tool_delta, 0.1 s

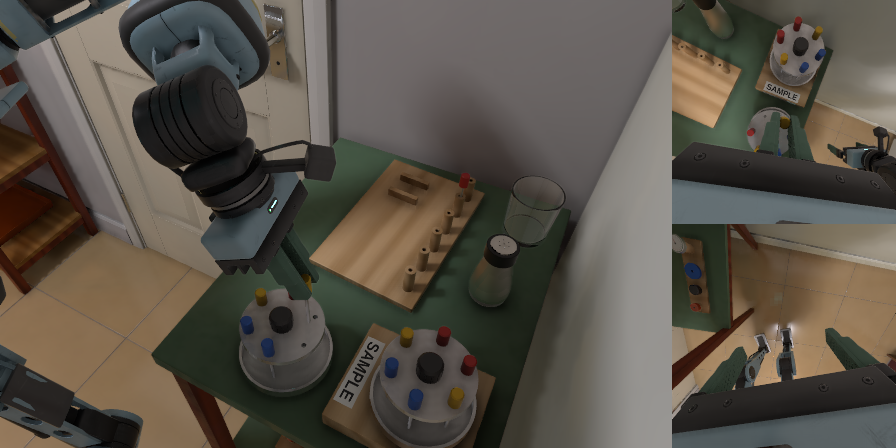R -198 709 75, 0 100 0, -10 0 -99, 110. L -41 431 324, 39 91 -13, -33 0 -94, 13. Base. Camera 1474, -1 73 69, 100 1 0

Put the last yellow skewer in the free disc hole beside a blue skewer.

R500500500 L493511504498500505487 B500500500
